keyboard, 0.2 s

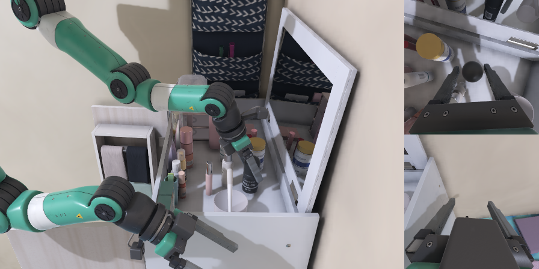R 48 515 392, 83 54 -14, -17 0 -99, 80. L 131 526 698, 40 90 15, 36 0 -93, 61. Base. Camera 1707, 0 51 86, 100 0 0

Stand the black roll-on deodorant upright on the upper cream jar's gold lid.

L> f2
